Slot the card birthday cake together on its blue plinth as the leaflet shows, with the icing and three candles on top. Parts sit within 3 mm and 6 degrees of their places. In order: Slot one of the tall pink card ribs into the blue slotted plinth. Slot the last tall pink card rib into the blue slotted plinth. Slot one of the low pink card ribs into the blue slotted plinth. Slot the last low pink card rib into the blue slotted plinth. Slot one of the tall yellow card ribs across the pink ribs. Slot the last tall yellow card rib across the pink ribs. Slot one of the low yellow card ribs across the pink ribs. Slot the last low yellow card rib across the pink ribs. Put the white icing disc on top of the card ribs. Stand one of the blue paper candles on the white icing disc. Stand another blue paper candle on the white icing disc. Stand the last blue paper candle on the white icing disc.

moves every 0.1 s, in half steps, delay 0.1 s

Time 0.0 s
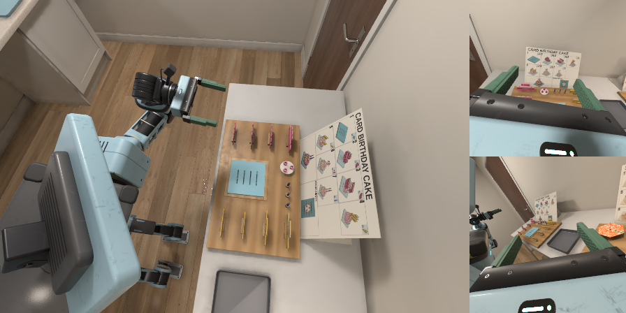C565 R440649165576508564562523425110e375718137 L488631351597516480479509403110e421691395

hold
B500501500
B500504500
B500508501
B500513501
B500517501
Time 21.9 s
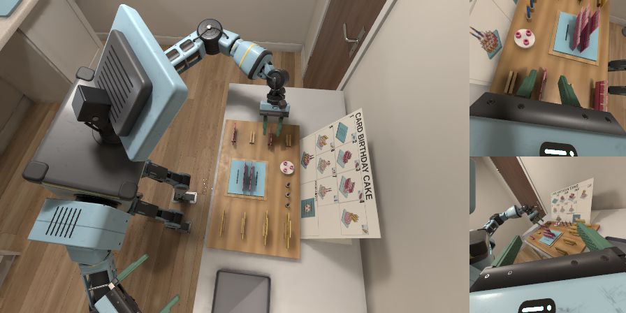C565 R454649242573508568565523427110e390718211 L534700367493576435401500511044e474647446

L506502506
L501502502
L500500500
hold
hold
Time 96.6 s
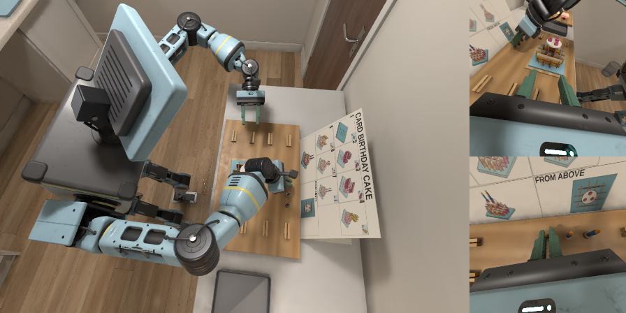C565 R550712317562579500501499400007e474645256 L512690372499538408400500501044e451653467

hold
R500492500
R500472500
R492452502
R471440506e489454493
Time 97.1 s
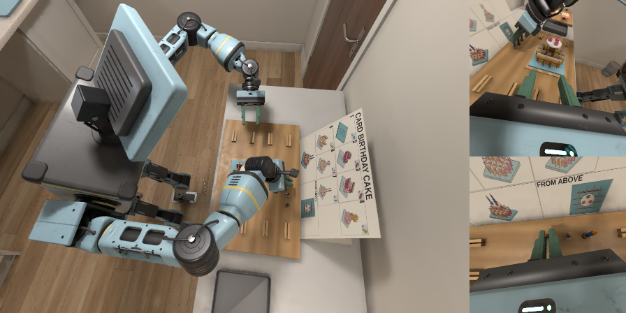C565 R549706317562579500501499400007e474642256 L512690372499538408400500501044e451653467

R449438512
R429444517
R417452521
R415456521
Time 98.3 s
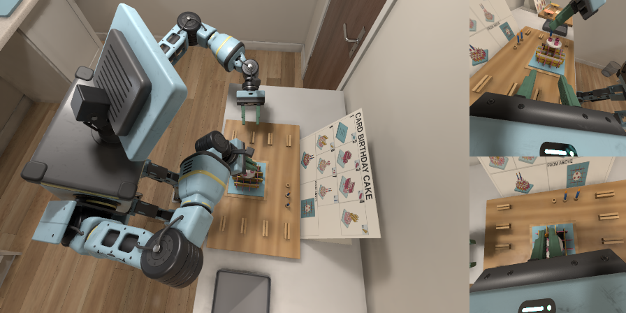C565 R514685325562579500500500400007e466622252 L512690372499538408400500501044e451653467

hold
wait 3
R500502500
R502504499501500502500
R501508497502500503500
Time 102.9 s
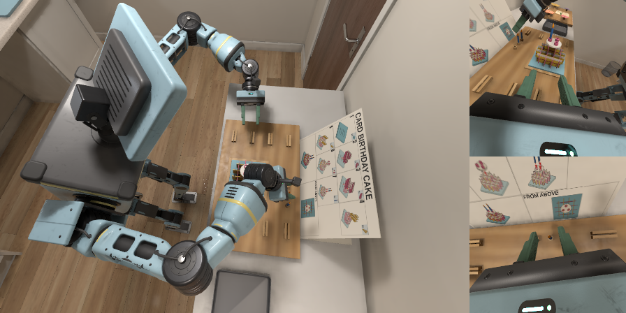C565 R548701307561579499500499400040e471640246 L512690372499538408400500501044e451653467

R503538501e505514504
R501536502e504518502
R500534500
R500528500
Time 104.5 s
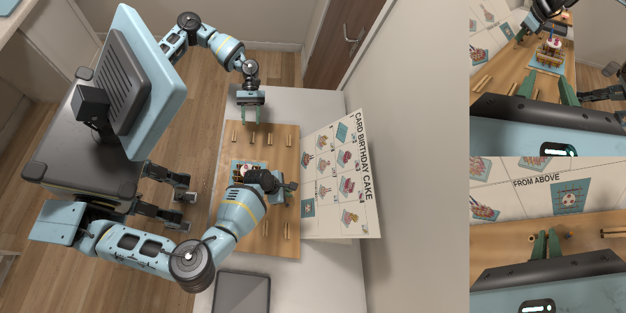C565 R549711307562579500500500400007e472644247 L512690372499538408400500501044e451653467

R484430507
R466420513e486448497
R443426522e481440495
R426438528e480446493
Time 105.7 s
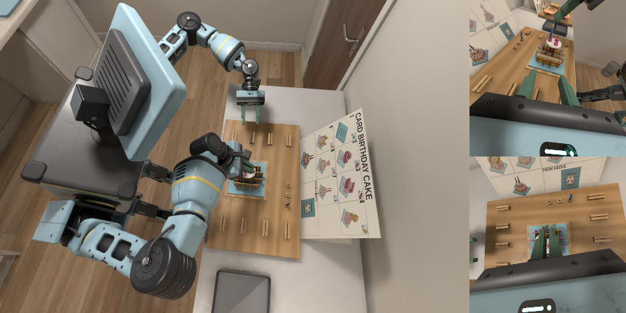C565 R510680321562579500501500400007e463619247 L512690372499538408400500501044e451653467

R496528500
R500514500
hold
hold
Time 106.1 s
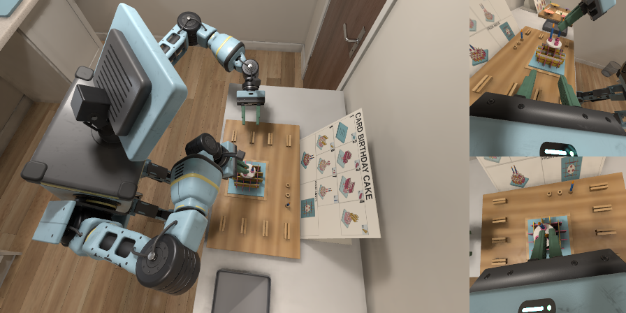C565 R507685322561580499500500400007e465621249 L512690372499538408400500501044e451653467

R500500500
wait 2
R500502500
R500506500500498500500
R502510499
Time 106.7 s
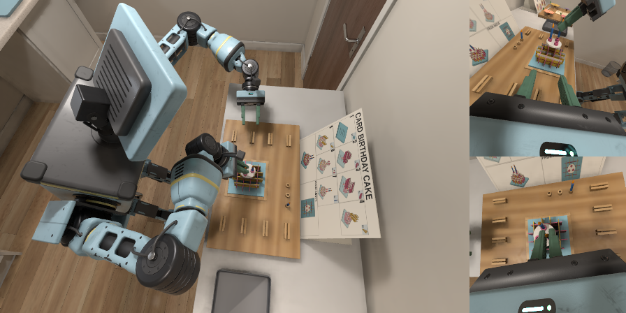C565 R507686322561580500500500400007e465622249 L512690372499538408400500501044e451653467

R502510499
R500510500
R500510500
R500512500
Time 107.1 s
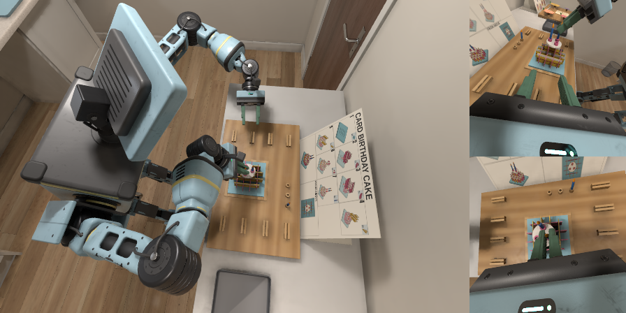C565 R507688322561580500501500400007e465623249 L512690372499538408400500501044e451653467

R500512500
R500508500
R500500500
hold
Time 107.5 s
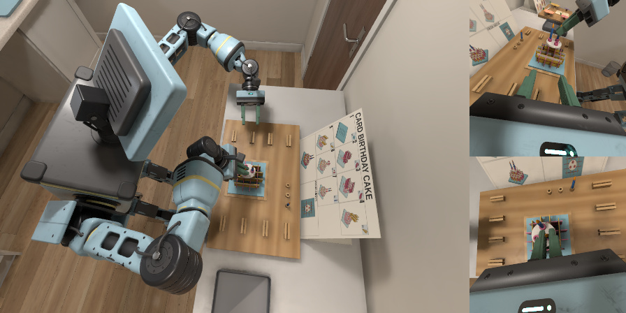C565 R507689322561579500501500400007e466623249 L512690372499538408400500501044e451653467

hold
hold
hold
hold
R500500500500500500508
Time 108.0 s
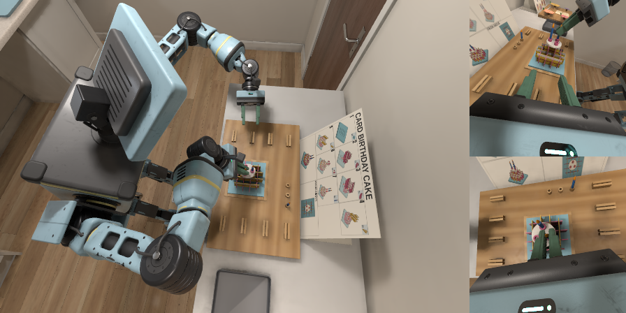C565 R507689322561580500501500400007e466623249 L512690372499538408400500501044e451653467

hold
R500498500
R500480500
R502460499
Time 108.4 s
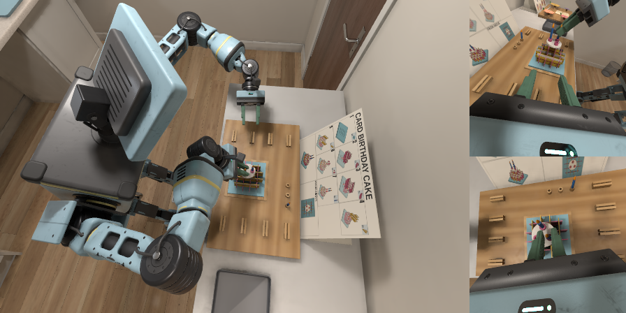C565 R507689322561580500501499400015e465623249 L512690372499538408400500501044e451653467

R517454490
R537462476
R557492464
R571522455502500499509e500524469
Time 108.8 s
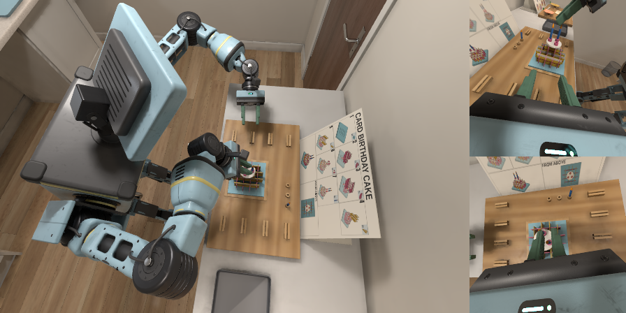C565 R511680320561579500500499400015e463621246 L512690373499538408400500501044e451653467

R578540451
R578542451502500499508
R578542451
R578542451500500500506
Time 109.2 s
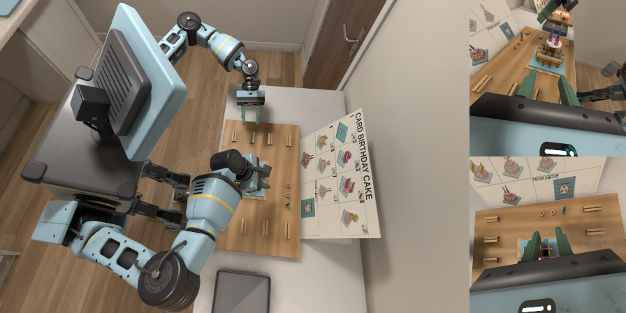C565 R529688309561580501500500400031e465630239 L512690372499538408400500501044e451653467

R576540452e507530491
R569538456501500497503
R549534469
R528530481
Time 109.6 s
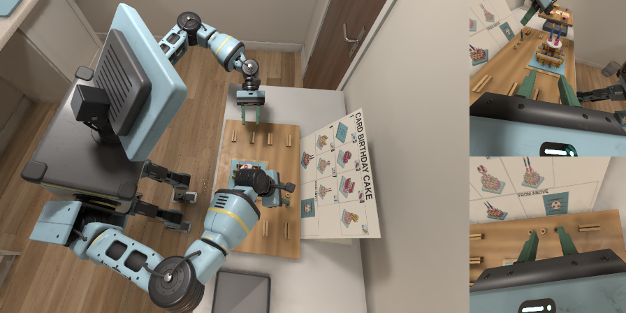C565 R543696300561579500501500400040e467636238 L512690372499538408400500501044e451653467

R514520492
R507510496
hold
hold
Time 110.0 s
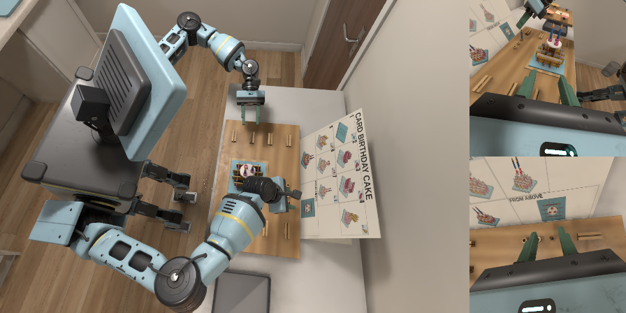C565 R547701297561579501501500400040e468639238 L512690372499538408400500501044e451653467

hold
R500500500
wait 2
R499516498500500500490
R499530498498500501483
R499538498
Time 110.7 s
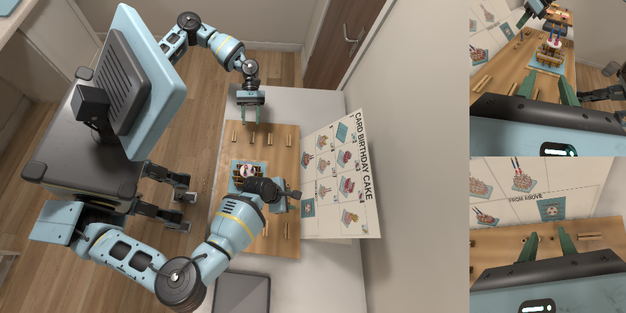C565 R547702297561579501501500400033e468640238 L512690372499538408400500501044e451653467

R500536500500500500497
R500536500
R500528500
R500516500
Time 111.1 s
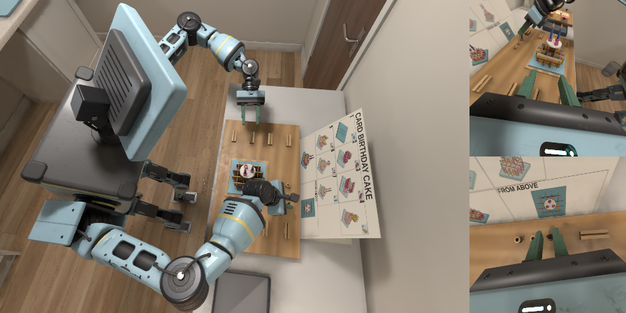C565 R547710297561579500501500400020e469644238 L512690372499538408400500501044e451653467

hold
R500500500
R500500500500500500487
hold
hold
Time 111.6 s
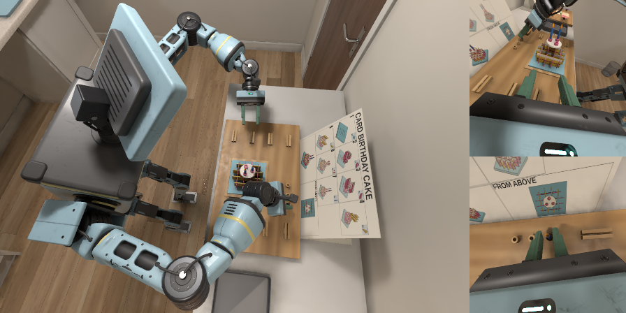C565 R547712297561579500501500400011e469645238 L512690372499538408400500501044e451653467

hold
R500496500
R498476501500500500497e498478501
R494452506
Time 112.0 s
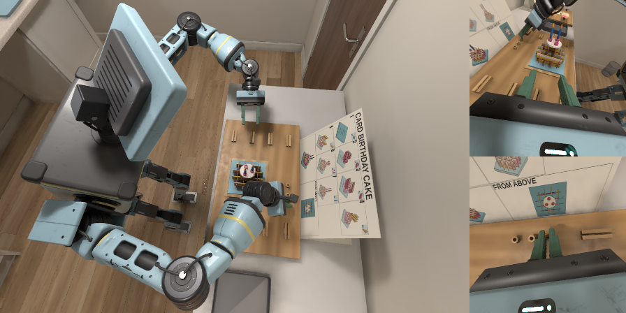C565 R547710297561579500501500400007e469644238 L512690372499538408400500501044e451653467

R480428517
R464416529
R447424543
R437436554
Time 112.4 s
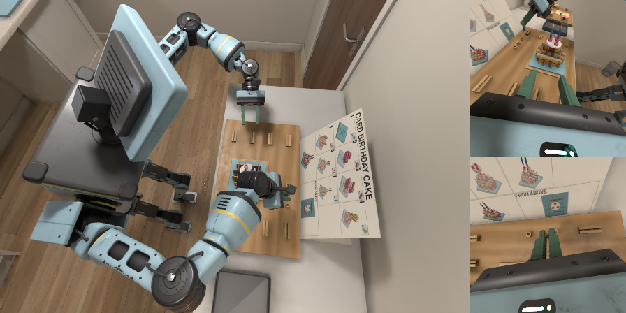C565 R542696301561579500501500400007e467637238 L512690372499538408400500501044e451654467

R431442560e493452523
R429442561e491448528
R429444561501500502500
R429446561
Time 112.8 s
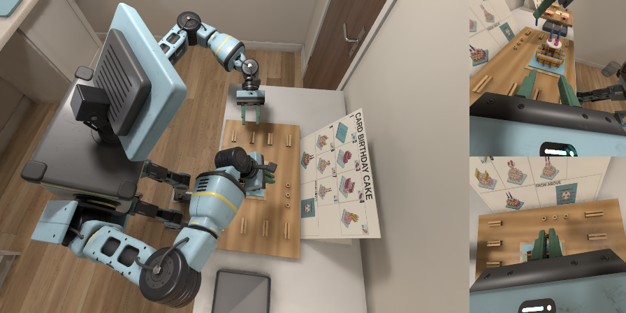C565 R525681315561579501501500400007e465624244 L512690372499538408400500501044e451653467

R427446562
R430458558
R443504548e502482538
R462550534e511504531
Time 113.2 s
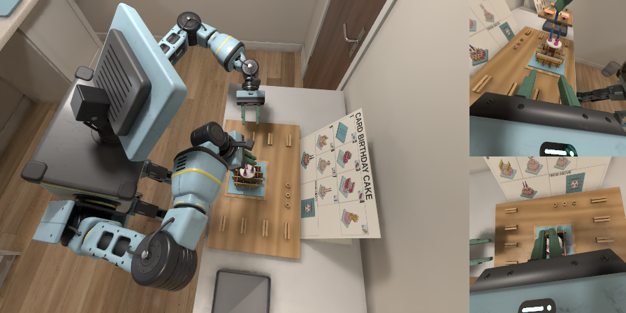C565 R510674327561579501501501400007e464618252 L512690373499538408400501501044e451653467

R482564517
R494550506
R500528500
R500512500
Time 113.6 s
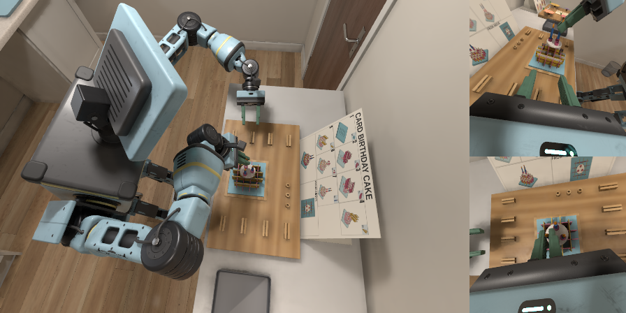C565 R508685330561580501500501400007e466621255 L512690372499538408400500501044e451653467

hold
R500502500
hold
hold
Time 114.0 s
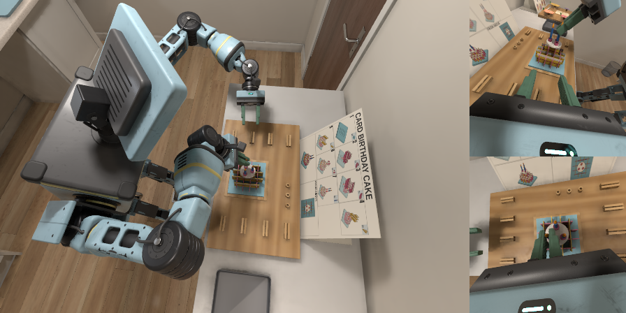C565 R508685330561579501501501400007e466622255 L512690372499538408400500501044e451653467

hold
R500502500
R499506498
R499510498
R499512498498500501500
R500512500
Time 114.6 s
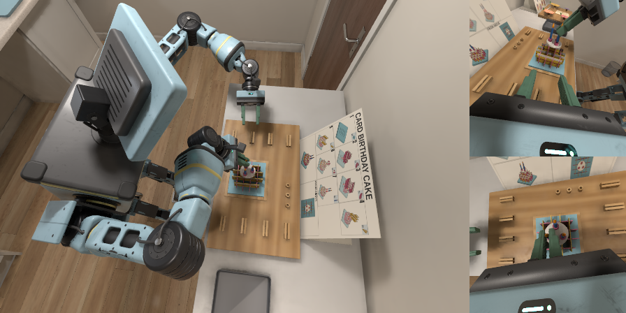C565 R508686329561579501501501400007e467622255 L512690372499538408400500501044e451653467

R501510502
R501510502
R502510499
R500508500
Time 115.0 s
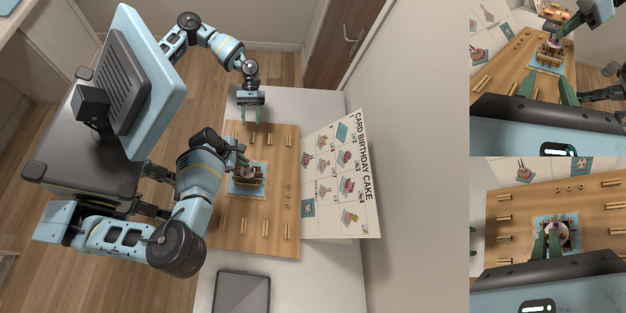C565 R508689330560580500501500400007e467624256 L512690372499538408400500501044e451653467

hold
R500500500500500500500
hold
hold
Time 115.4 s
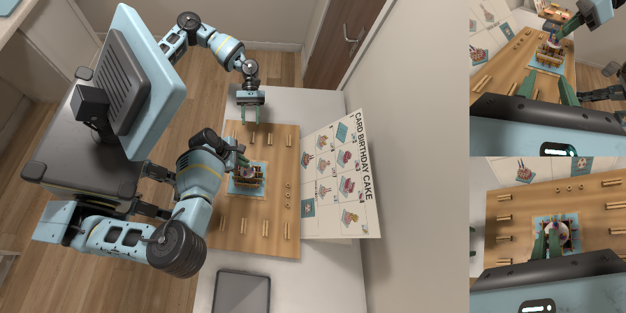C565 R508689330561579500501500400007e467624256 L512690372499538408400500501044e451653467

hold
hold
hold
R502500499500500500508
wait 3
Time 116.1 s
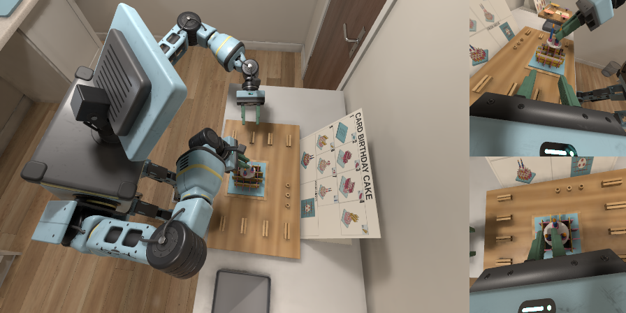C565 R508689329561579500501500400015e467624256 L512690372499538408400500501044e451653467

hold
R498488501
R498466501
R499448491500496500500
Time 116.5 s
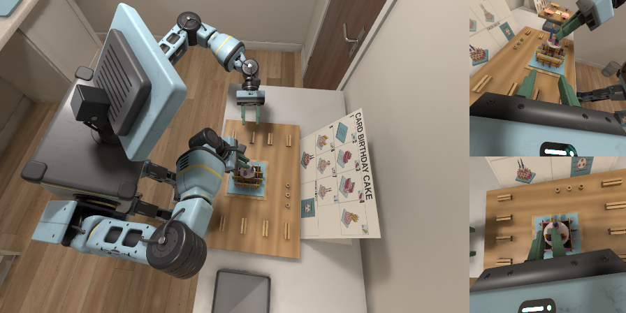C565 R508688329561579500501500400015e467623255 L512690372499538408400500501044e451653467

R496444474501488497500
R495460456502478496500
R495488440502472496511e467506406
R495506433501468495500e462518397
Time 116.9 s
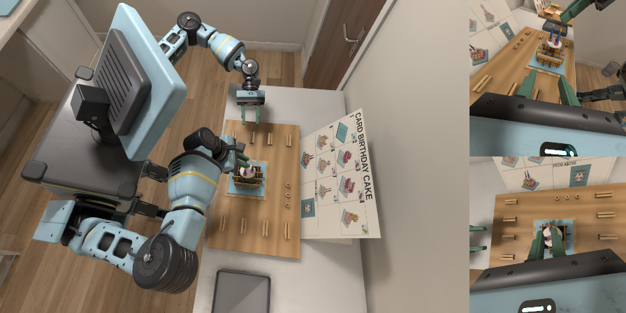C565 R507678325562578506509501400015e463620246 L512690373499538408400500501044e451653467

R492510432501466495516e457530396
R491510431501466495500e448534396
R492510432501466495513
R492508432501466495500
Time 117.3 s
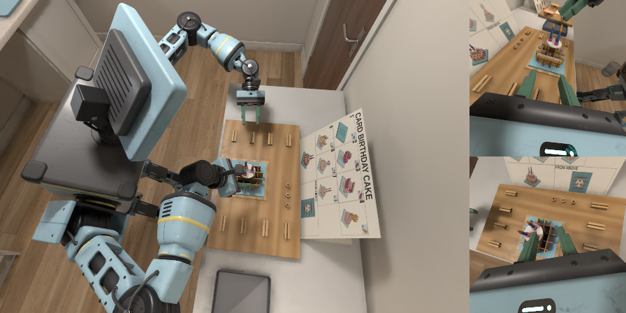C565 R506680308561575525536501407046e451627219 L512690372499538408400500501044e451653467

R491510431501466495512
R491510433501466495500
R492510435501468495506e428538438
R492508447502474496500e437526453
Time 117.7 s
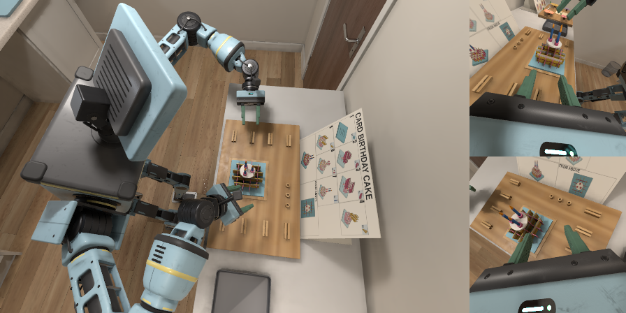C565 R504682294556573540558500419069e436637202 L512690372499538408400500501044e451653467

R495504464502482496500
R499504479501488497500
R500502488
hold
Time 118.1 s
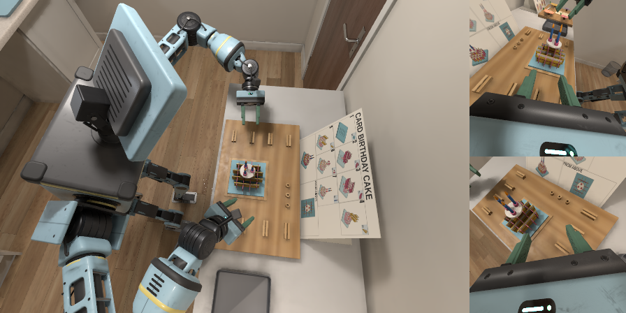C565 R503683286552571548568499427070e429640198 L512690372499538408400500501044e451653467

hold
hold
hold
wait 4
R500502500500498500500
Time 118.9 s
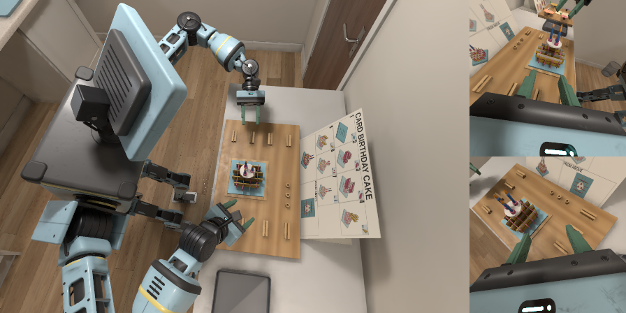C565 R503683286552571548568499427070e429640197 L512690372499538408400500501044e451653467

hold
R500500500
hold
hold
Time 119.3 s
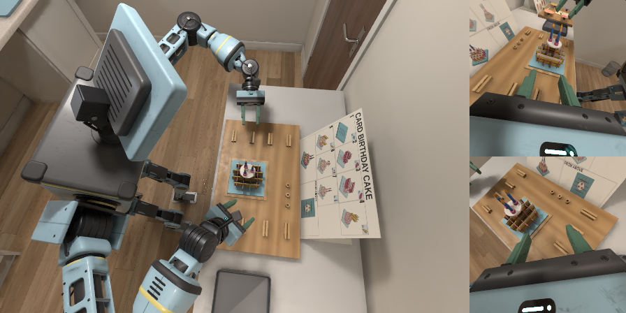C565 R503683286552571548569499427070e429640197 L512690372499538408400500501044e451653467

hold
hold
hold
hold
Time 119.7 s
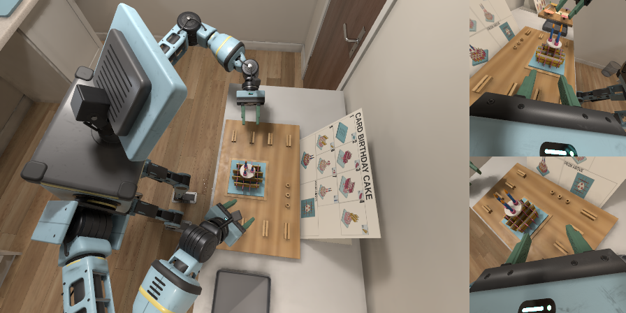C565 R503683286552571548569499427070e429640197 L512690372499538408400500501044e451653467

done
